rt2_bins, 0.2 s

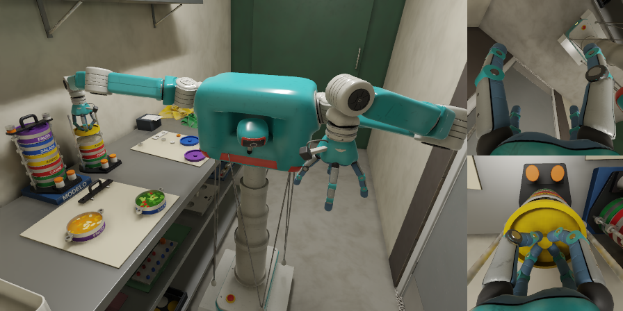R 62 -818 199, 0 0 -100, 69 -72 0, 14, tips 0 -14 121, 14 0 121, 0 14 121, -14 0 122. L 407 278 341, 0 0 -100, 0 -100 0, 126, tips 0 73 123, 73 0 123, 0 -73 123, -73 0 123. Base. Camera 961 236 696, -83 -29 -47, -33 95 0

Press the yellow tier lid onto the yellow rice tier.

0 128 129 116 128 128 128 255 128 128 128 128 127 128 128 128 128 128 128 128 128 128 128 128 128 128 0 128 128 128 128 128 128 128 128 128 128 128 128 128 128 128
